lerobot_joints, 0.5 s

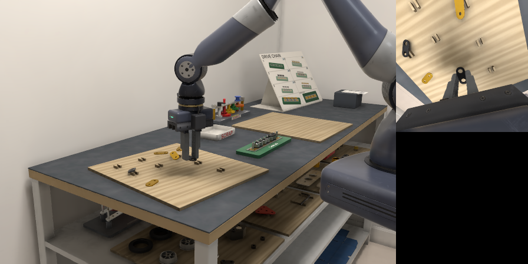R joints -40 49 79 0 51 40, 447 325 64, 1 1 -100, 0 -100 -1, 19. Torso joints 501. Base. Camera -371 875 381, 79 -56 -25, -57 -82 1
{"j1.pos": -39.9, "j2.pos": 48.9, "j3.pos": 78.9, "j4.pos": 0.0, "j5.pos": 51.5, "j6.pos": 40.1, "grip.pos": 18, "t1.pos": 501.4, "forward.pos": 0.0, "left.pos": 0.0, "turn_left.pos": 0.0}

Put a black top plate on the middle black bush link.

{"j1.pos": -28.8, "j2.pos": 43.6, "j3.pos": 86.5, "j4.pos": 0.2, "j5.pos": 49.3, "j6.pos": 48.7, "grip.pos": 0, "t1.pos": 501.4, "forward.pos": -0.1, "left.pos": 0.0, "turn_left.pos": 0.0}
